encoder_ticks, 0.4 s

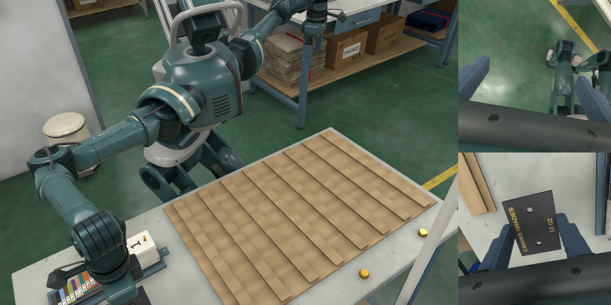R joints 69 108 -59 86 -86 101 -80, 250 -651 927, -1 -3 -100, -87 50 -1, 55. L joints 171 83 -133 125 -61 115 -135, 273 359 1014, 0 1 -100, 1 -100 -1, 110. Torso joints 262. Base. Camera 615 -836 1570, -40 66 -63, 88 48 -6
2833,3275,1378,3030,1067,3198,1140,55,3988,2994,534,3471,1352,3360,517,110,262,0,0,2048

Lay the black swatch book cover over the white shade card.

2880,3426,1309,3279,1144,3156,1242,45,3988,2994,535,3472,1351,3360,517,110,262,0,0,2048
